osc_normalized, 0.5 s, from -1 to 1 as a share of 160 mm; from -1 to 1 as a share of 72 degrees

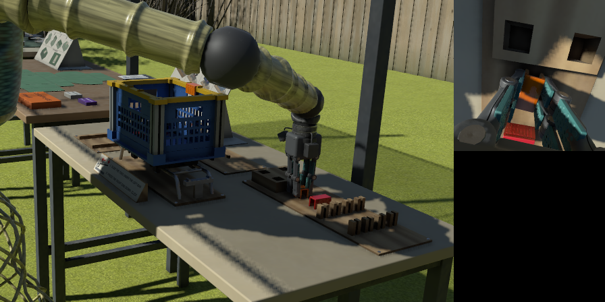R 844 -292 30, 0 -1 -100, 100 -7 0, 25. Base. Camera -112 -1554 562, 48 83 -27, 87 -49 5

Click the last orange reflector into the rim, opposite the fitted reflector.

[-0.111, 0.084, 0.437, 0.001, 0.001, 0.007, 1.00, 0.000, 0.000, 0.000]
